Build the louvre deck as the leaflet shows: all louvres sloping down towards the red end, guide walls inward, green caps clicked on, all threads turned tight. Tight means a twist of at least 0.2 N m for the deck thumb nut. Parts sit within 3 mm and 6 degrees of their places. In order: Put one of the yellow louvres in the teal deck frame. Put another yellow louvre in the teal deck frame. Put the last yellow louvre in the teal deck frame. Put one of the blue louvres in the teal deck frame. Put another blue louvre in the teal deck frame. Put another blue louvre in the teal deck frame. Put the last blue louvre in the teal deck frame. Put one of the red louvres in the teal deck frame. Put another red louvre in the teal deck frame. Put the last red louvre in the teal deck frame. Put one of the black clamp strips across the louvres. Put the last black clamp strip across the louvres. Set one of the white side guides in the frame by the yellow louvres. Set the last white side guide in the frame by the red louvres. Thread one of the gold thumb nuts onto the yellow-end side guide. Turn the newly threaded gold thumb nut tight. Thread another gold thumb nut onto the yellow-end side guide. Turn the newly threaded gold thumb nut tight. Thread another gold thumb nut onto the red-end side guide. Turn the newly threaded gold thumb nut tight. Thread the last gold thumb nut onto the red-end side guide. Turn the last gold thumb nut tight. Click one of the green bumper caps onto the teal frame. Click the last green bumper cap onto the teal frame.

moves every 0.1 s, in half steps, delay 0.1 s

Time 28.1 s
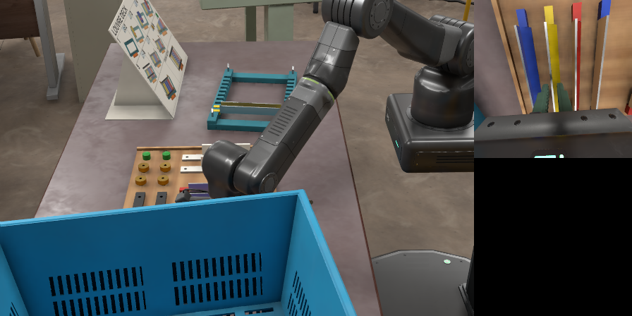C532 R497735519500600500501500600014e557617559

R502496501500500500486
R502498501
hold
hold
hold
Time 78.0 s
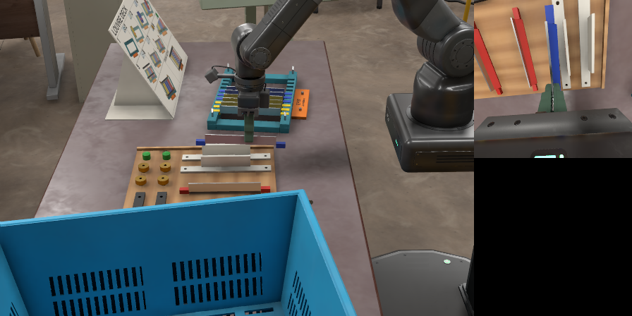C532 R508715610498600492507508599002e561579612

R512498613503502502500
R512498613503504502500
R512500613
R513500611503502500500
R513498611506502499500
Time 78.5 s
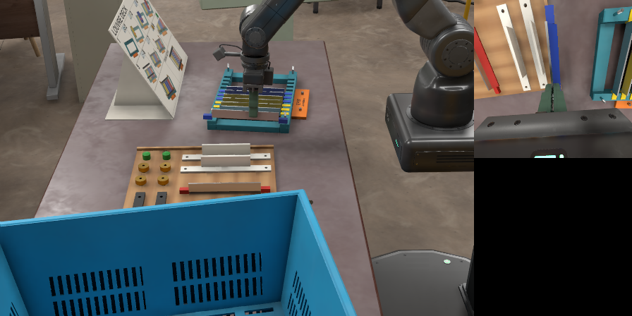C532 R510715640496600494509506599002e560578628

R513498614
R512498613504502501500
R512500613
R513498611504502501500
R513498611
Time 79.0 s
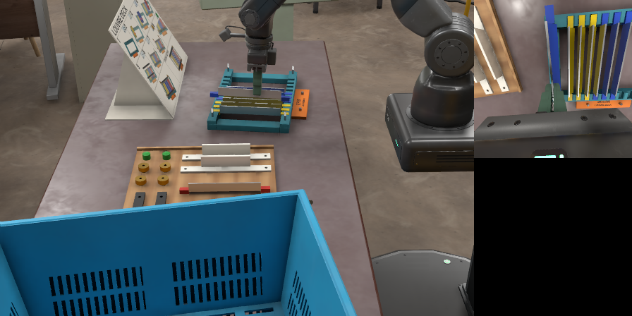C532 R514715671496600497511503599002e560580645

R513498611503502500500
R511500607503504500500
R510502601504502501500
R509508586504502501500
R508516570
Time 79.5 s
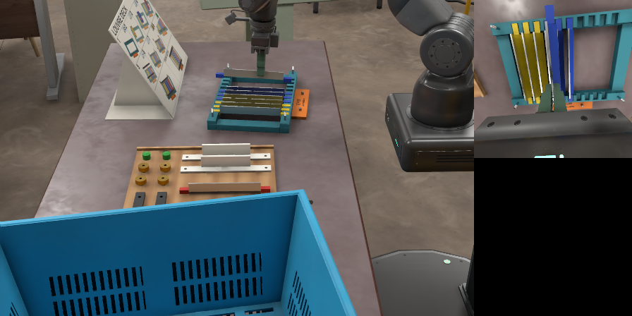C532 R516715700496600499513501599002e561584661

R507526552
R506534536
R504536518
R504536505
R503520500
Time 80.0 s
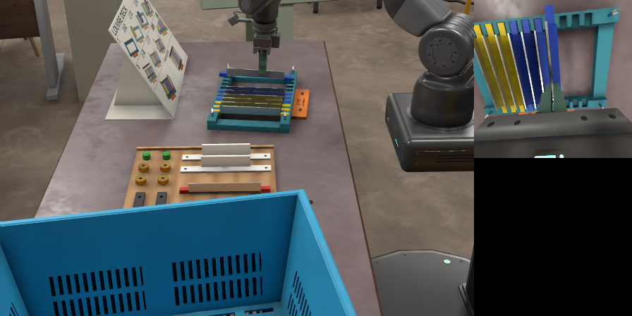C532 R518723713496600500513501599002e557591670

hold
R501498498
hold
R501498498
hold
R502496497
R502498494
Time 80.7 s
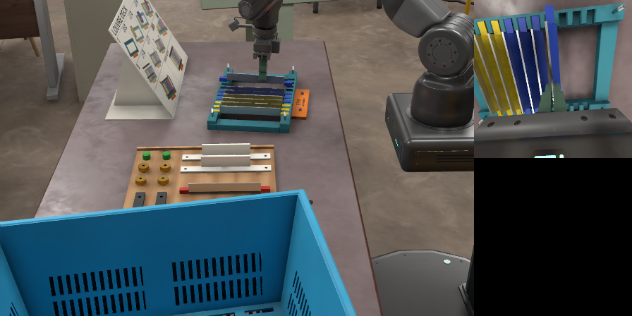C532 R518726713496600500513500599002e556593671

hold
hold
hold
R503506500
R503516500
R501516498
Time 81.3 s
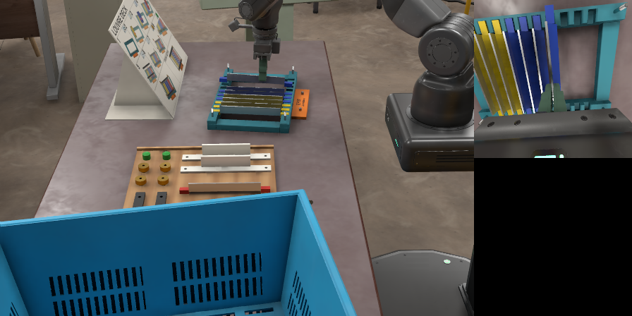C532 R518727713496600500513500599002e556593671

R501512498
R504508498
R507508498
R504510498500500497500
R501512498500500493500
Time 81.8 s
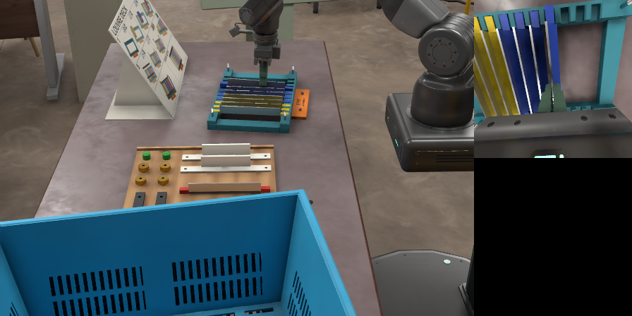C532 R518731713496600500513500599002e554595672

hold
R501502498
R501498498500500500500
hold
hold
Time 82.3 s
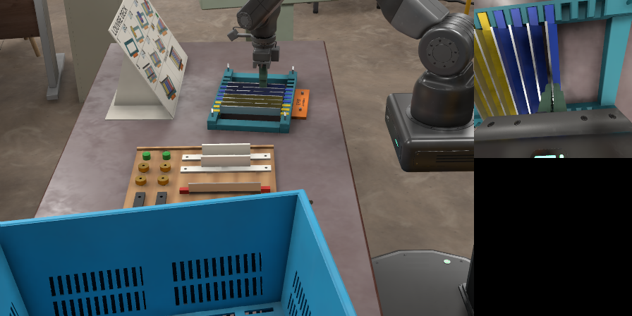C532 R518733713500600500513500599002e552597672

R501498498500500500512
hold
hold
hold
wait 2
R501494498
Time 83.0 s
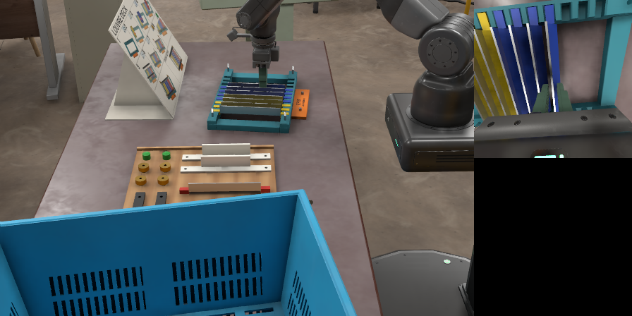C532 R518733713500600500513500599014e552597673

R501472496
R499450487
R495444459500498500500
R490452429500496500500
R487470406
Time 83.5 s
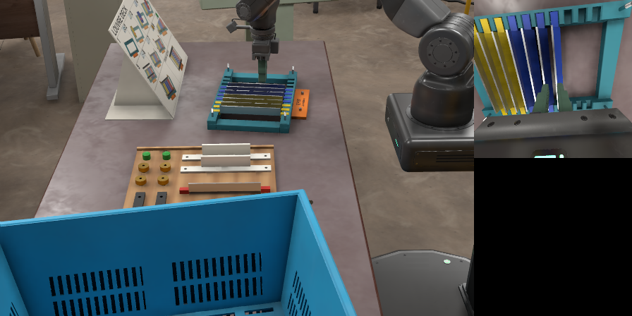C532 R518725709500600500513500599014e556592668

R486484398500498500500
R484494394500496500500
R485498392
R485500392499496502500
R485498392
